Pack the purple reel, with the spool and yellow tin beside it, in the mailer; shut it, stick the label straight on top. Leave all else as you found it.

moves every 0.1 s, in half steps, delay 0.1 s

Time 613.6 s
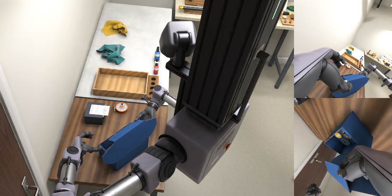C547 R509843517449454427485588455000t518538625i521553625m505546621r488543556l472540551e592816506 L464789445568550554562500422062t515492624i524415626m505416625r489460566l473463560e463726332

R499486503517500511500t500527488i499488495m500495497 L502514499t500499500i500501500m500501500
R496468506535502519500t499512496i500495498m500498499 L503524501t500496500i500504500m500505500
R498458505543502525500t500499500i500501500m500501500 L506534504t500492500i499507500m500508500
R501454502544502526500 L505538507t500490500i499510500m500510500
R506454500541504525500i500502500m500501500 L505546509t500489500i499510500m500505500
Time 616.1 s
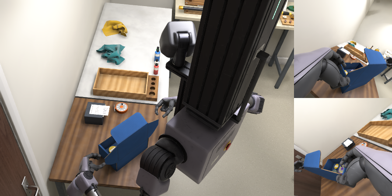C547 R542836527449542425423518562032t515523624i523570625m505570625r489540566l473538559e655790512 L467840451568550553562500421032t515476624i523430625m505430625r489460566l473463559e506810348

R505516490531502514500
R502508493
R499502498505500502500
hold
hold
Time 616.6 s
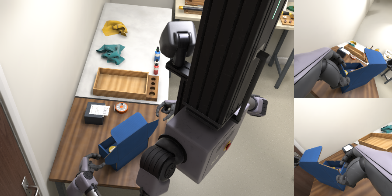C547 R543839526444550434423500564032t515523624i523570625m505570625r489540566l473538559e658790507 L466840451568550553562500421032t515476624i523430625m505430625r489460566l473463559e506810348

R491508493497500499500t500501500i500498500m500499500 L508506510499498498500t500498500i500502500m500502500
R480516486497500497500t500505500i500495500m500496500 L517514517497498497500t500495500i500505500m500505500
R474520482496500495500i500495500 L523518521497498497500m500505500
R475518479t500504500i500495500m500496500 L523518521t500495500i500505500m500505500
R479518478t500504500i499495500m500496500 L525518521497500499500t500496500i500505500m500505500
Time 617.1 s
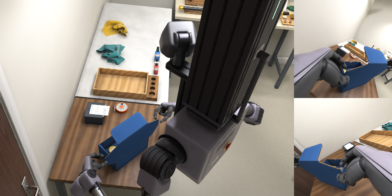C547 R539843523446550432423503564024t515528624i522566625m505567625r489540566l473538559e654798500 L470842455568549554563498422023t515472624i522434625m505434625r489460566l473463559e510813352

R483516476t500504500i499495500m500496500 L524516519t500496500i500505500m500505500
R488510485i499494500m500496500 L515510512t500496500i499505500m500506500
Rt500504500i499494500m500496500 Lt500496500i499505500m500506500
Rt500504500i499494499m500496500 Lt500496500i499506500m500506500
Rt500504500i499494499m500496500 Lt500496500i499506500m500506500
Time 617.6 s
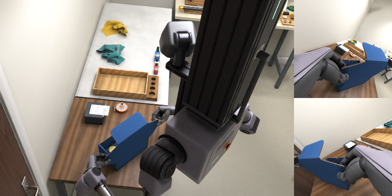C547 R536845519446550432423503564011t515533624i521557626m505561625r489540566l473538559e648805492 L474845458569550553562496422008t515466624i521442626m505443626r489460566l473463559e516817358

Rt500504500i500495500m500496500 Lt500495500i499506500m500506500
Rt500504500m500496500 Lt500495500
Rt500504500i500500501m500496500 Lt500495498i500504498m500503498
Rt500499500i500501500m500495500 Lt501484494i499508496m500508495r500500497l500499498
Ri500500499m500495500 Lt503474488i499513494m500512492l500500497
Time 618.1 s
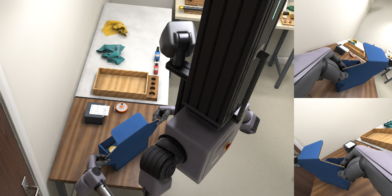C547 R536845519446550432423503564002t515537625i521553626m505554625r489540566l473538559e649805492 L474845458569550553562497422000t515463625i521448626m505448626r489460566l473463559e516817358

Rt501511496i499491497m500497498r500500499l500500499 Lt504471486i499515493m500514492r500500497
Rt502524491i499486495m500494495r500500497l500500497 Lr500500497l500500498
R500500500500498500500t504531486i499484493m500490493 Lr500500497l500500498
R495500504502490499500i499483493r500500497l500500498 L496500506501508502500r500500497l500500498
R489500506503484497500t504528487i499483492r500500497l500500498 L493498511499516503500r500500497l500500498
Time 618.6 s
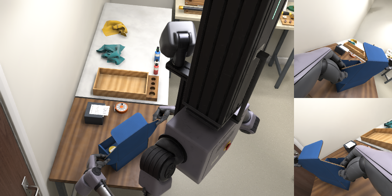C547 R536845519447550432423503563000t515539624i521552626m505552624r489540563l473538557e648805492 L474845458569550553562497422000t515461624i521448625m505449625r489460561l473462555e516817358

R484498510505478496500l500500498 L491498516498522505500
R486500507505476496500r500500497l500500498 L493498515496524506500r500499497l500499498
R484500508506474498500 L494498517496526506500
R481500507508474497500r500501497l500501498 L494498519496526506500
R481498507509474497500 L493498522496528508500r500499499l500499499
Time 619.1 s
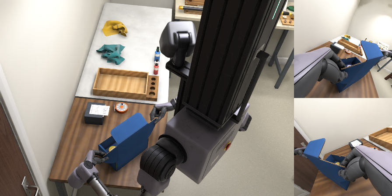C547 R533845521462554425412503547000t514539624i521551625m505551624r489540559l473538554e640808498 L472845461575554537545497411000t515461624i521449625m505449625r488459557l473462553e509818367

R481500505510474498500 L493498522499528509500
R479500506513472500500m500491495r500501499l500501498 L494498524500528513500
R477500506514472503500 L496498523504526516500i499514494r500499499l500499499
R476500505517474505500 L496498525506526517500
R476500505519472506500i499483492r500501499l500501500 L496498525507528519500
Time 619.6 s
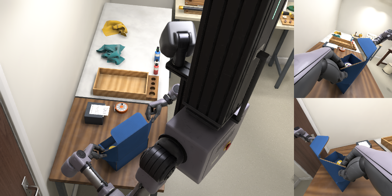C547 R529845523480562424403499525000t514539624i521551625m505551624r488542557l472540551e627813503 L470845465576562519524501403000t515461624i521449625m505449625r488458556l472460551e502819382

R474500503520472508500 L498500529507530519500
R473500501519470510500 L500500530509530520500
R471500498517470513500 L505498530513530519500
R470500494516470515500 L507498530514530516500
R469500492515470518500 L509500531517530513500
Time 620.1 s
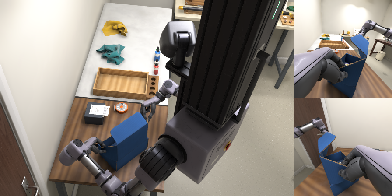C547 R522845524493572431401488499000t515539624i521551625m505552624r488543556l472540551e611816504 L469845472569572506497512401000t515460624i521448625m505449626r488457555l472460551e499818396

R471500491513472519500 L511500530519530512500
R480500492509482512500 L509500520514520508500t505474487i499515493m500515490
hold
hold
R500502500
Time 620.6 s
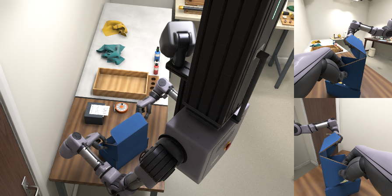C547 R518845522496576435404480481000t514539624i521551625m505552625r488543556l472540551e601817504 L471845476565576502479521405000t515460623i521448625m505448626r488457555l472460551e497816405

R497502499501500502500t504521491i499487494m500492495 L501500504t504480492i499511495m500512493
R483498495t501507498i500495499m500497499 L506496517503500501500t501493498i500504499m500504498
R469494492500498506500t500499500i500501500m500501500 L510492533505502502500t500501500i500499500m500499500
R464492490500496513500 L512492534511504500500
R472494487499494515500t500501499i500503500 L515494529515506501500i500499500m500500499
R477496483498494518500i500501499m500502500 L517496522517506500500t501499499i500498500m500500499
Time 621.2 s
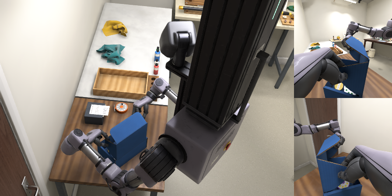C547 R512844521494576436406474478005t514533625i521552626m505553625r488543556l472540551e596817503 L473844482565576505477526406003t513464624i521447625m505446627r488457555l472460551e498815409

R479498482498494518500t501503499i500500498m500504500 L518496521518508498500t502500499i500497500m500498499
R480498482499488513500t502500498i501509498m500507500r500499503l500499502 L517498517514512497500t502503499i501491499m500493498r500501503l500501502
R486500484499484509500t502497499i502516498m500510501r500498506l500499504 L515498512508516499500t503507500i501489500m500487499r500501505l501502505
R496498495500488504500t502492499i502517498m500511500r500497506l500499504 L504498505502512499500t503511500i501488500m500485498r500501505l501502506
R507500506t502490499i501511500m500510500r500499506l500499504 L496500495t503512500i501491501m500490500r500501506l500501505
